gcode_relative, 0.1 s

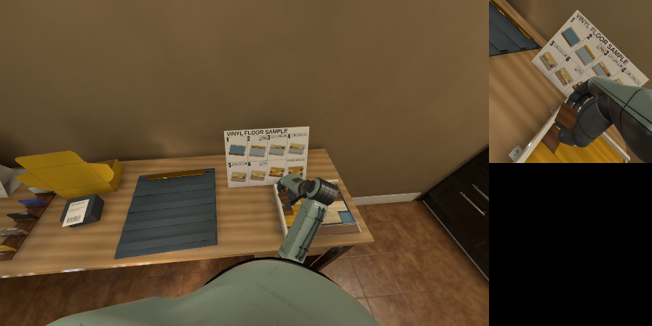R 561 25 980, 3 0 -100, 77 64 2, 52, tips 19 20 149, 31 92 150, 8 92 150, -13 52 68. Base. Head 23 49. Camera 102 31 1683, 61 26 -75, 39 -92 0

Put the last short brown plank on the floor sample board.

G91 G1 X5.1 Y-23.8 Z1.0 A0.1 B0.5 C-0.8 S37.3
